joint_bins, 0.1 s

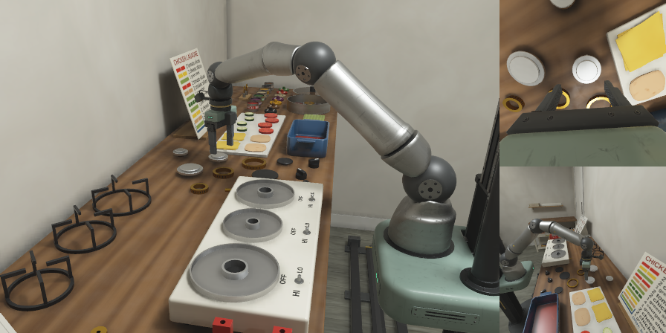R joints 6 44 -33 70 23 73 -19, 607 -263 60, -1 0 -100, -34 -94 0, 82. Torso joints 420. Base. Camera 277 986 518, 17 -91 -38, -98 -19 1

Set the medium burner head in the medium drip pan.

130 132 129 122 129 129 128 191 128 128 128 128
